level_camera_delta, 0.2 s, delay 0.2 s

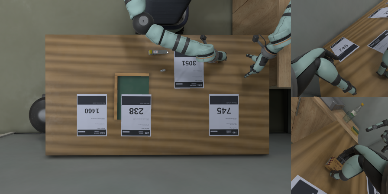R 368 1287 186, 0 100 1, 100 0 -6, 26, tips 13 19 105, 18 58 105, 3 58 106. L 484 1190 131, -25 97 2, 8 0 100, 59, tips 13 11 103, 13 -85 105, 5 -36 63. Base. Camera 1313, 2 100 -1, 100 -2 0

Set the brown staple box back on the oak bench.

R499513499500501499485t500509498i500496499m500496498 L500499500500500500501t500500500i500497499m501500500 B500500500
